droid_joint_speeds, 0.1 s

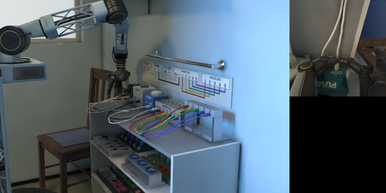R joints 24 70 57 99 109 -57 153, 719 175 44, -1 0 -100, -1 100 0, 0, tips 0 -13 160, 30 113 166, 0 9 162, -30 113 166. Torso joints 536. Camera -270 -1702 491, 52 83 -21, 85 -53 0

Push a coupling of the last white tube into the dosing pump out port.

[0.01, -0.01, 0.00, 0.03, 0.00, 0.01, 0.02, 1.00, 0.000, 0.000, 0.000, 0.000, 0.013, 0.005, 0.000, 0.000, 0.000, 0.000, 0.000, 0.000, 0.000]
